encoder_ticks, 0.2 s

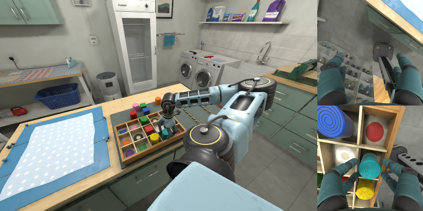R joints 67 115 -86 133 -95 71 39, 270 -431 75, 0 0 -100, -94 35 0, 52, tips 19 -34 131, 19 34 131, -19 34 131, -19 -35 131. L joints 134 67 -103 112 -63 109 -43, 383 285 339, 0 0 -100, 0 -100 0, 112, tips 19 66 131, 19 -66 131, -19 -66 131, -19 66 131. Torso joints 733. Base. Head -57 38. Camera 98 -73 585, 42 -66 -62, -84 -54 0
2808,3355,1069,3557,971,2853,2493,52,19,-34,131,19,34,131,-19,34,131,-19,-35,131,3575,2808,872,3317,1327,3287,1563,112,19,66,131,19,-66,131,-19,-66,131,-19,66,131,733,0,0,2048,1395,2483

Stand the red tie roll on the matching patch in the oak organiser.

2813,3357,1079,3559,980,2864,2492,52,19,-34,131,19,34,131,-19,34,131,-19,-34,131,3575,2808,872,3317,1327,3287,1563,112,19,66,131,19,-66,131,-19,-66,131,-19,66,131,733,0,0,2048,1396,2483
